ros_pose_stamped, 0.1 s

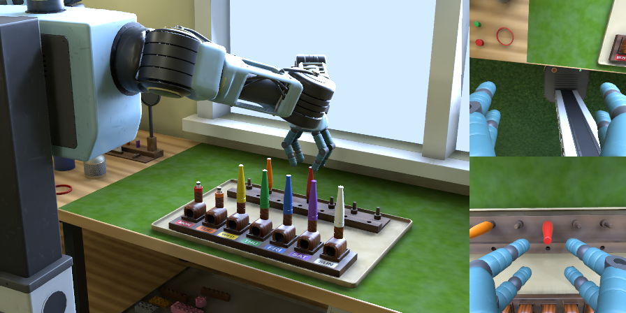R 576 -284 905, 0 0 -100, -10 -100 0, 39, tips 19 -28 131, 19 28 131, -19 28 131, -19 -28 131. L 323 181 1087, 0 0 -100, 0 -100 0, 112, tips 19 66 131, 19 -66 131, -19 -66 131, -19 66 131. Base. Camera -828 -816 1439, 84 43 -33, 46 -89 -1
right_pose: {position: {x: 0.5763, y: -0.2840, z: 0.9049}, orientation: {x: 0.999, y: -0.050, z: -0.001, w: 0.000}}
right_gripper: {position: 0.0393}
right_thumb: {thumb_x: 0.0188, thumb_y: -0.0277, thumb_z: 0.1309}
right_index: {index_x: 0.0186, index_y: 0.0278, index_z: 0.1312}
right_middle: {middle_x: -0.0186, middle_y: 0.0278, middle_z: 0.1309}
right_ring: {ring_x: -0.0186, ring_y: -0.0278, ring_z: 0.1312}
left_pose: {position: {x: 0.3233, y: 0.1814, z: 1.0872}, orientation: {x: -1.000, y: 0.000, z: 0.001, w: 0.001}}
left_gripper: {position: 0.1117}
left_thumb: {thumb_x: 0.0186, thumb_y: 0.0661, thumb_z: 0.1310}
left_index: {index_x: 0.0186, index_y: -0.0661, index_z: 0.1311}
left_middle: {middle_x: -0.0186, middle_y: -0.0661, middle_z: 0.1311}
left_ring: {ring_x: -0.0186, ring_y: 0.0661, ring_z: 0.1310}
base: {forward: 0.0000, left: 0.0000, turn_left: 0.000}

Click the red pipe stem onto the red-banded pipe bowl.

right_pose: {position: {x: 0.5752, y: -0.2839, z: 0.8781}, orientation: {x: 0.999, y: -0.050, z: -0.001, w: 0.001}}
right_gripper: {position: 0.0166}
right_thumb: {thumb_x: 0.0188, thumb_y: -0.0158, thumb_z: 0.1309}
right_index: {index_x: 0.0186, index_y: 0.0155, index_z: 0.1312}
right_middle: {middle_x: -0.0186, middle_y: 0.0159, middle_z: 0.1309}
right_ring: {ring_x: -0.0186, ring_y: -0.0155, ring_z: 0.1312}
left_pose: {position: {x: 0.3231, y: 0.1814, z: 1.0872}, orientation: {x: -1.000, y: 0.000, z: 0.001, w: 0.000}}
